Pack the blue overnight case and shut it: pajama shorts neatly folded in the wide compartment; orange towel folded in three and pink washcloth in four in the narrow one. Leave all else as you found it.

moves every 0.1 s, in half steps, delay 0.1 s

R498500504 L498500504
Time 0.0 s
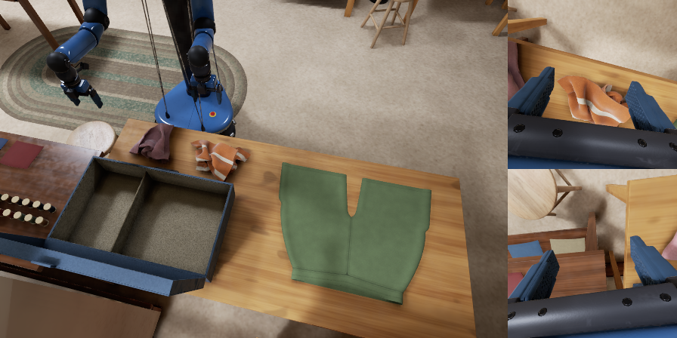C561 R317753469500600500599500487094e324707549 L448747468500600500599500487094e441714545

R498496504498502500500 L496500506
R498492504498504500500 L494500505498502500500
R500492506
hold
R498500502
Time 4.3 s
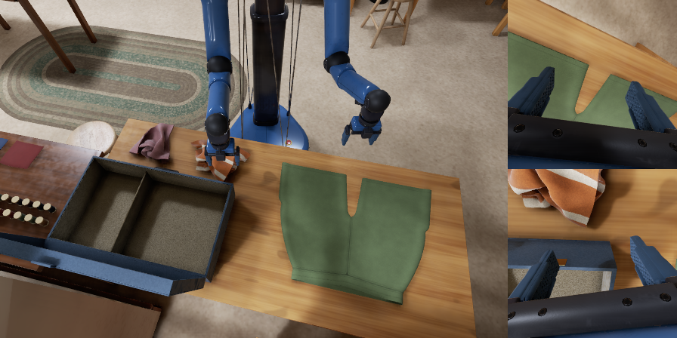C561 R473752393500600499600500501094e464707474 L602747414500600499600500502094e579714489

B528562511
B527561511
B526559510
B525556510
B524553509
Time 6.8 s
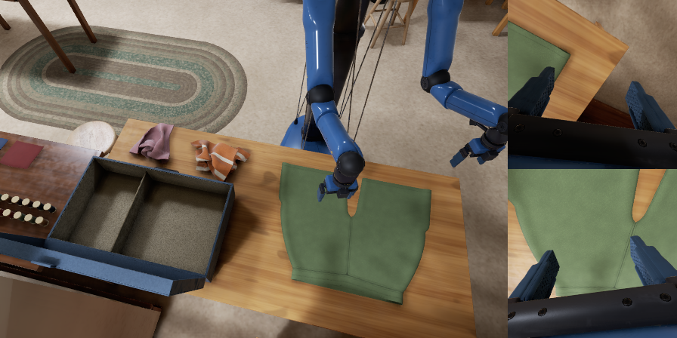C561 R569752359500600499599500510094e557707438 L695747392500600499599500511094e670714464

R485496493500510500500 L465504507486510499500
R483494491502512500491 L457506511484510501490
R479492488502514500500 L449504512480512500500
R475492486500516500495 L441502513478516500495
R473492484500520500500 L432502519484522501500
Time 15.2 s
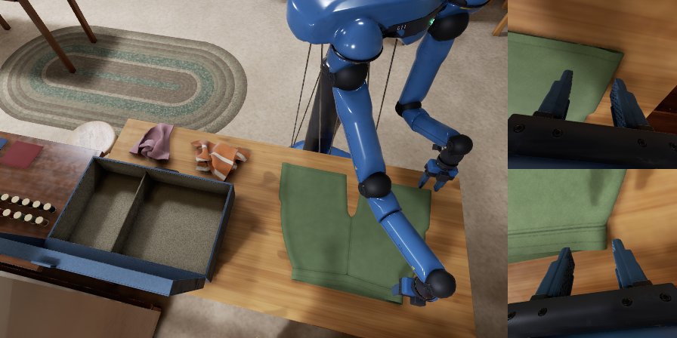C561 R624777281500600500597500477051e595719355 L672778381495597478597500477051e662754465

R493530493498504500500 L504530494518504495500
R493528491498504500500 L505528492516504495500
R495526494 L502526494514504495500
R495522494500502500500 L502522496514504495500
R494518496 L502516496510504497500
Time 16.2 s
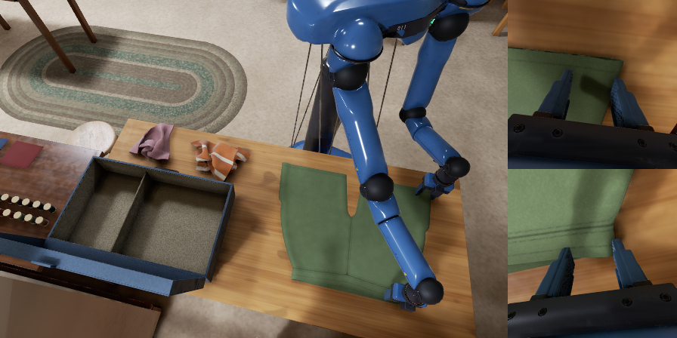C561 R621788278500600500596500473051e594715352 L673789378500600500596500471051e663752455

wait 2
L500500500
R500504500 L500502500
R500506500 L500504500
R500506500 L500504500
R500506502 L500504500
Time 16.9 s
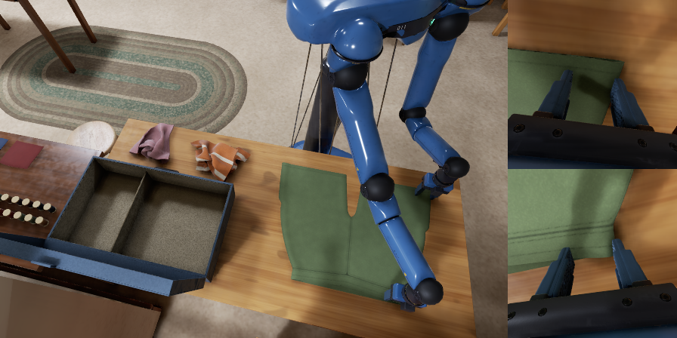C561 R621789278500600500596500473051e594715352 L673790378500600500596500471051e663752455

R500504500 L500504500
R500506500 L500504500
R500506500 L500504500
L500504502
R500500500
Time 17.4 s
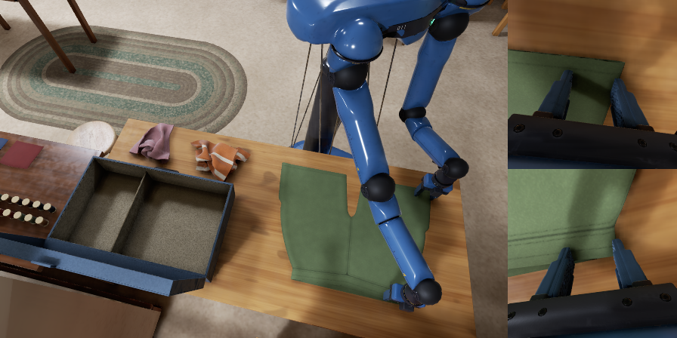C561 R621791278500600500596500473051e595714351 L673791378500600500596500471051e663752455

L500500500
hold
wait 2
R498502506 L500502500
R497504510 L500504500
R497506510 L500504502
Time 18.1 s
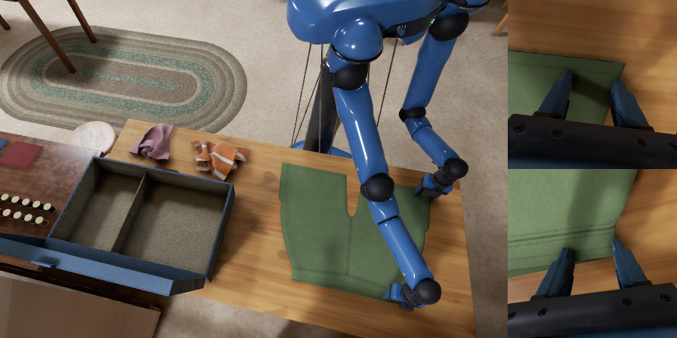C561 R621791279500600500596500473051e594715352 L673792378500600500596500471051e663752455

R500506504 L500506502
R500506502
hold
R500506500
hold
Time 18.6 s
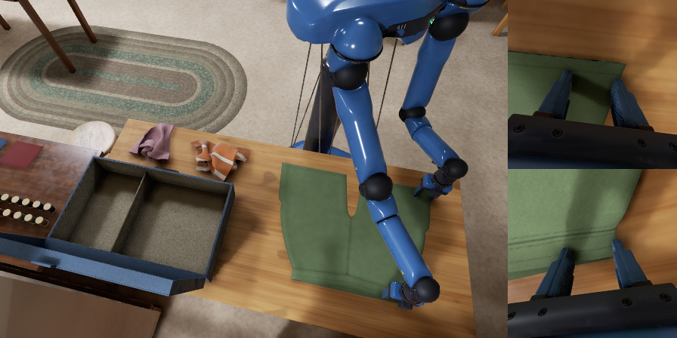C561 R621792280500600500596500473051e594717353 L673792378500600499596500471051e663752455

L500506500
hold
hold
L500504500
R500508502
hold
R500506502
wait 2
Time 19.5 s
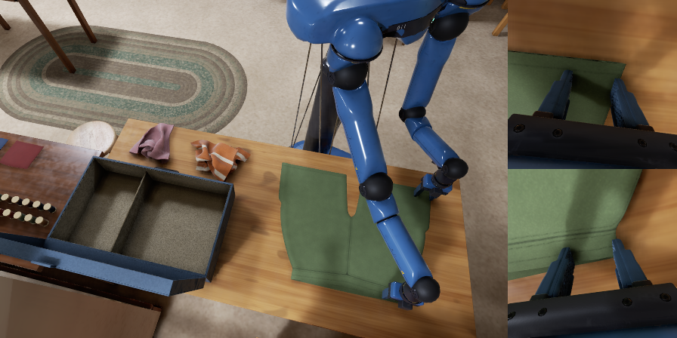C561 R621792280500600500596500473051e594716353 L673792378500600500596500471051e663752455

R498506502500500500494 L498506502502500500494
R496508502 L496506502
R494508504500500498490 L494504502500500500490
R492508503500500500490 L492504503500500498490
R492508503500500500490 L490506503500500498490
R490508503 L492506503500500500490
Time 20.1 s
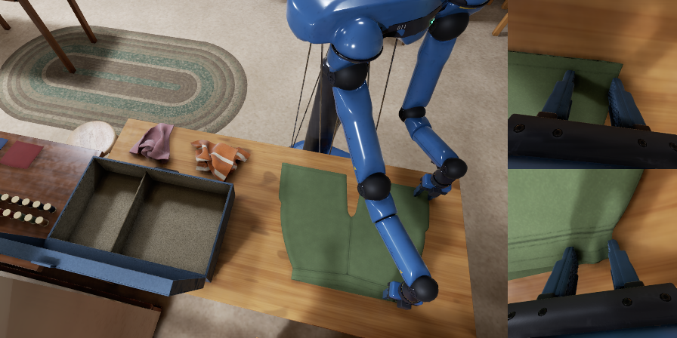C561 R620792280500600499596500473041e593718354 L672792379500600500596500471041e663752456

R492508503502500500494 L494506504502500500490
R492508503 L494506502502500500490
R492508503500500500493 L494506502500500500490
R490510503 L492506503500500500490
R492510503500500500493 L492506503500500500490
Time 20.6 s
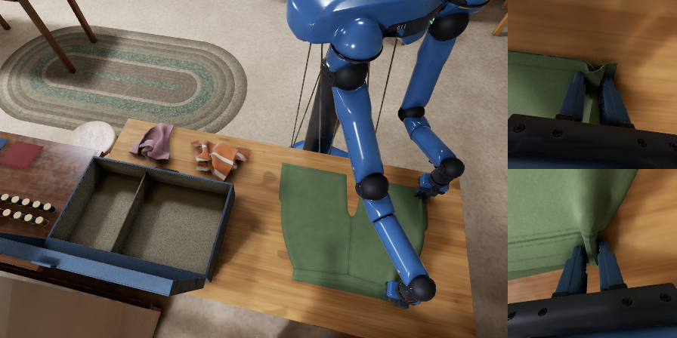C561 R618792281500600500596500473019e592720355 L670792379500600500596500472022e662752456

R490510503 L492506503
R490510503502500500494 L494506504502500500494
R490510503502500500494 L492508503502502500494
R492510503 L494508504
hold
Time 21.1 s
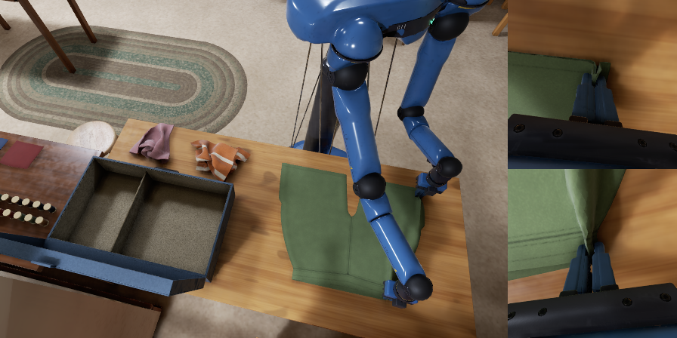C561 R617792281501600500596499473009e591722356 L668792379500600499596500471005e662752457

hold
R496512502
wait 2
R494508502500500500500 L496502502500500502500
R494504504498500498500 L494496504496498502500
R492498503498500496500 L492488503492498501500
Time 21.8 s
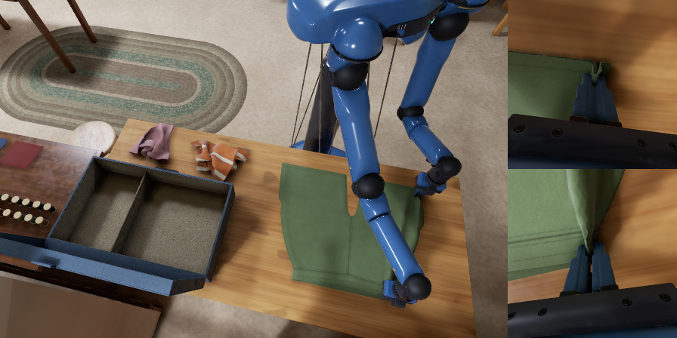C561 R616792281502600499596498473008e590722356 L667792380499600498596500471005e662753457

R492492503496500494500 L490480503488500503500
R492486501495498492500 L486476505486500505500
R492480501495498492500 L482472505486498505500
R492480503495498492500 L480470504484498505500
R492480503493498489500 L480472502484498505500
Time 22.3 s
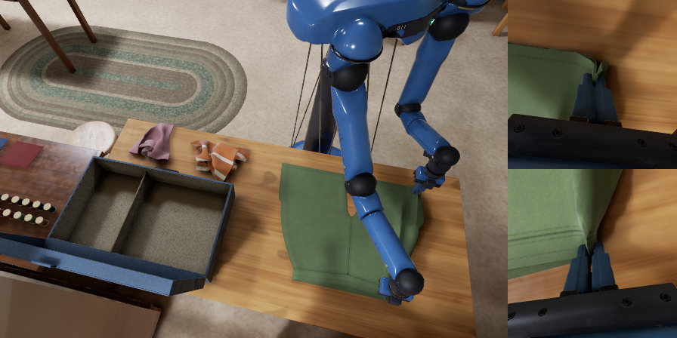C561 R614788282509600495596491475008e587728361 L663785381496599486596500473004e661754463

R492482501493498489500 L476474504486498505500
R492482503493498489500 L473472506488498505500
R490482503493498489500 L471472506488498505500
R490482503493498487500 L471474506488498503500
R490480501493498487500 L467474507488498503500
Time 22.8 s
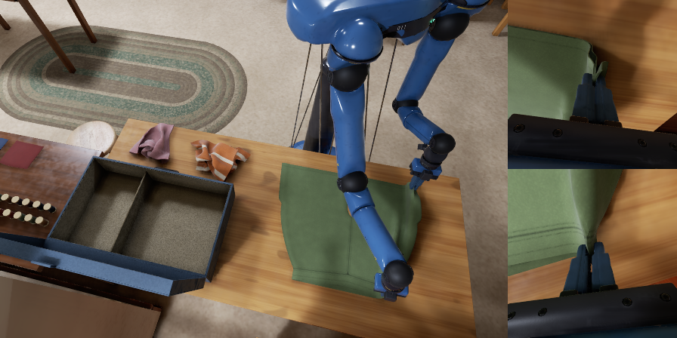C561 R612783282519598489595479478008e582734366 L656778382493596472597500475004e660755470

R488482503493498489500 L467474507488498503500
R488484503493500491500 L467476505490498503500
R492488503495500492500 L469480506492498503500
R494490502497498492500 L478484504492500503500
R494492502 L484490503494500502500
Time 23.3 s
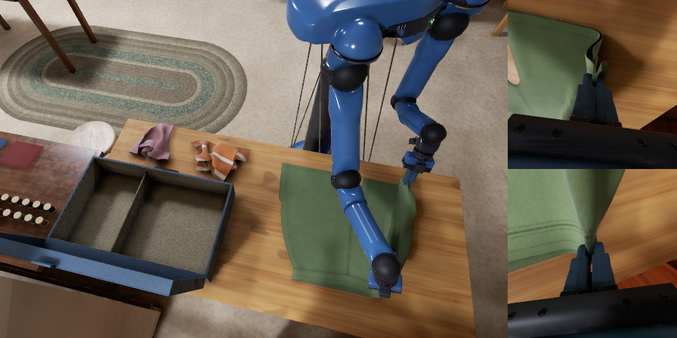C561 R609779283528594483593469480008e578738370 L648772383491592463597500477004e660755475

R496496502498500498500 L490494501
hold
R500500500
hold
hold
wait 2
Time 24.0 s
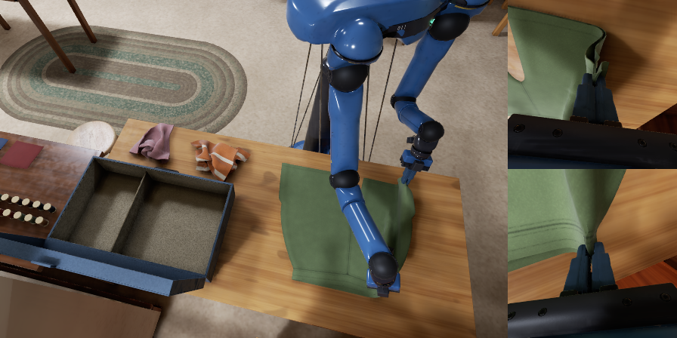C561 R608778283530594483592467481008e577739371 L646771383491592461597500476004e660755476

B499499500
B495495500
B489489500
B482482500
B476476500
B472471500
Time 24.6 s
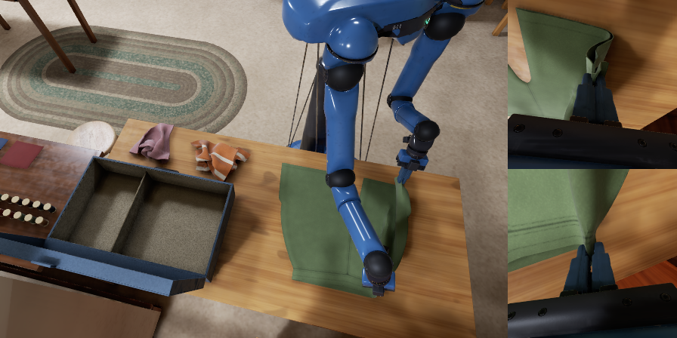C561 R603778285530594483593467481008e571739372 L641771385490592461597500476004e653755477

B469468500
B467467500
B466466500
B467466500
B469468500
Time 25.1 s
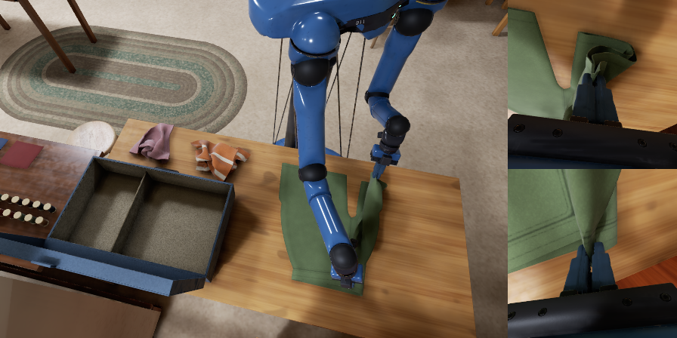C561 R578778290530594483592467481008e547739378 L616771390491592461597500476004e630755483

B472472500
B476476500
B482481500
B488488500
B494495500
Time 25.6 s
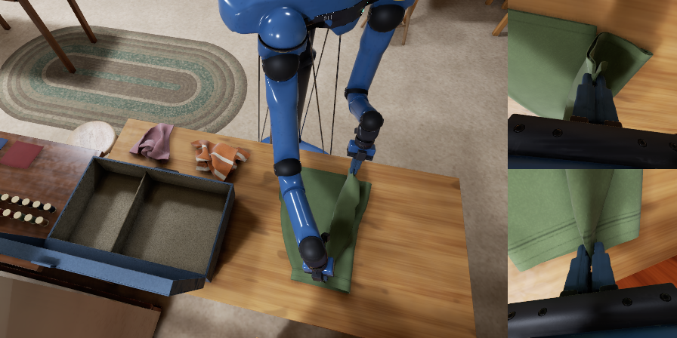C561 R558778295530594482592467481008e527739382 L596770395491592461597500477004e610755487

hold
hold
hold
hold
hold
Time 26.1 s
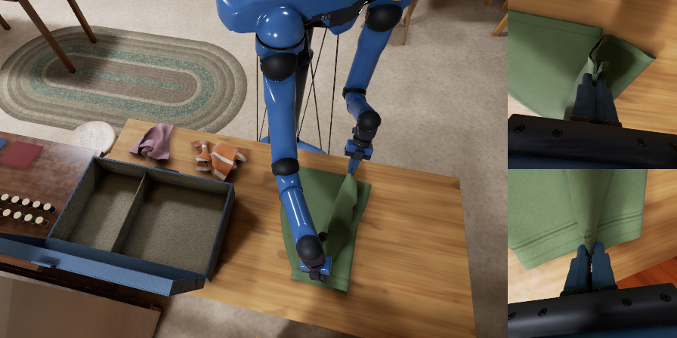C561 R557778295530594483592467481008e526739383 L595771395491592461597500477004e608755488

hold
hold
L502500500
R504500500 L504500500
R506500498 L506500500 B499499500
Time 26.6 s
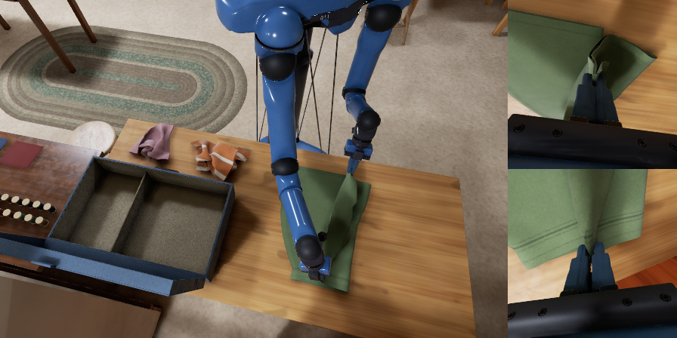C561 R557778295530594483592467481008e525739383 L595771395491592461597500476004e608755488

R510498499 L508498501 B497497499
R512498499 L510498499 B496495499
R514498499 L512498499 B496495499
R518498497 L516500499500498500500 B495494498
R524500496500498500500 L522500498 B494493498
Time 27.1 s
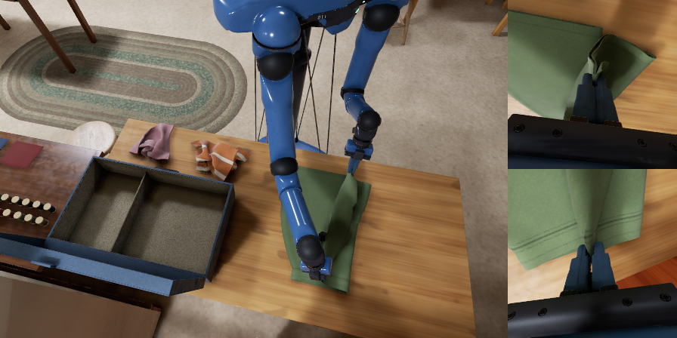C561 R557778295530594482592467481008e524738383 L595770395491592461597500476004e606755488

R528500496 L524500498 B493492498
R528498498 L524498498 B492491497
R530498496 L526498498 B491490497
R532498497 L528498498500498500500 B491489497
R537498495500498500500 L532500497 B491489497
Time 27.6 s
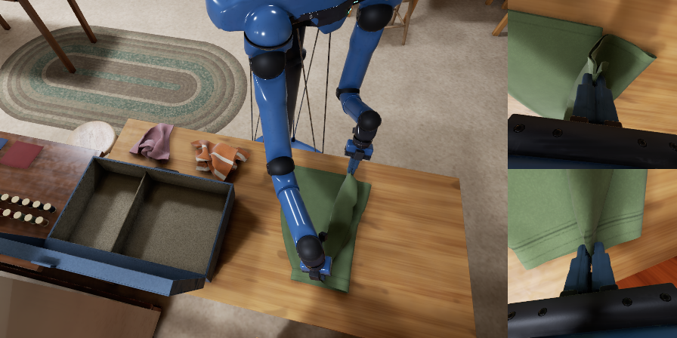C561 R557778295530594483592467481008e521736382 L595771395490592461597500476004e600755488

R539500495 L534500497500498498500 B490488497
R541500495500498500500 L534500497 B490488497
R539498495 L534498497500498500500 B489488497
R539498495 L536498497 B489488497
R541498495498498500500 L536498499 B489487497
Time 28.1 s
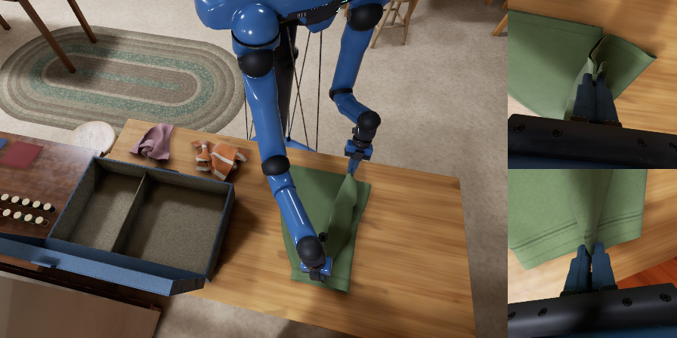C561 R557778295530594483592467481008e516733381 L595771395491592461597500477004e592755487

R541498495 L534500499500498498500 B490488496
R539500495 L534500497 B490488496
R541500495500498498500 L536500497500498500500 B490488497
R539498495 L534500497 B490488497
R537496495 L532498497 B490489497
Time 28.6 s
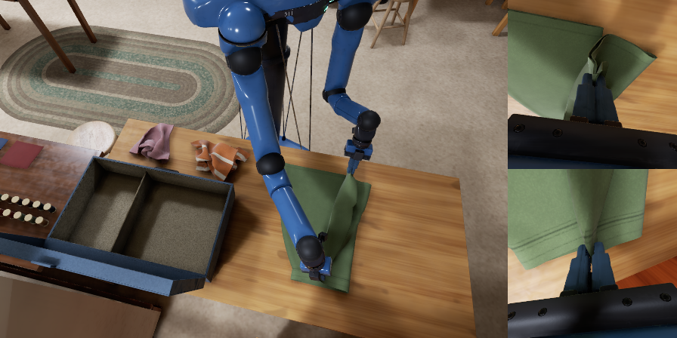C561 R557778295530594483592467481008e512729380 L595771395491592462597500477004e585755486

R534498497 L530498496498498500500 B490489497
R532498497500498500500 L528500498 B491490497
R528500498 L526500498 B492491498
R526500496 L524500498 B493492498
R524500496 L522500498 B494492498
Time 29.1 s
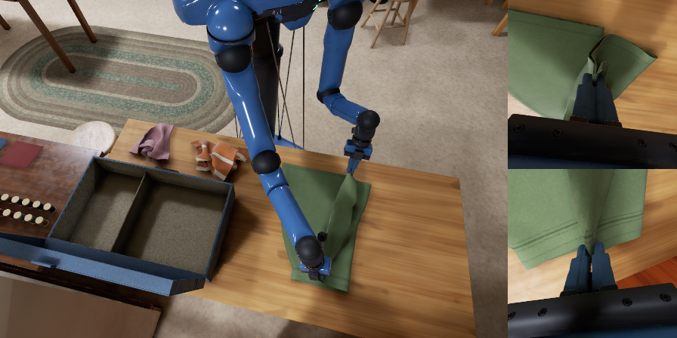C561 R557778295530594483592467481008e508724379 L594771395491592461597500477004e579755485

R522498498 L518498499500498500500 B495493498
R518498497 L514498499 B495495499
R512498499 L512500499 B496496499
R510498501 L510500501 B497497499
R506498498 L506498500 B498498499
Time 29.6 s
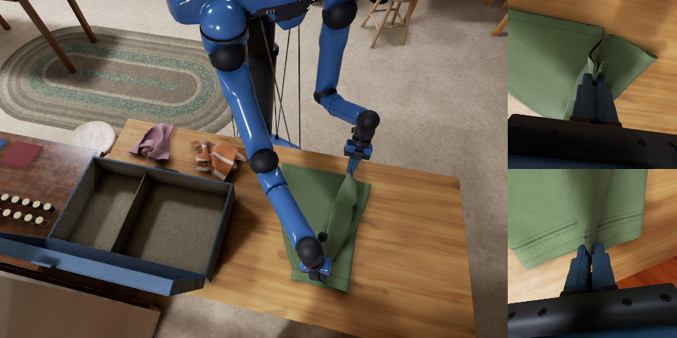C561 R557778295530594483592467481008e506721378 L594771395491592461597500477004e576755484

R502500498500498500500
L502500500
R500500500
hold
hold
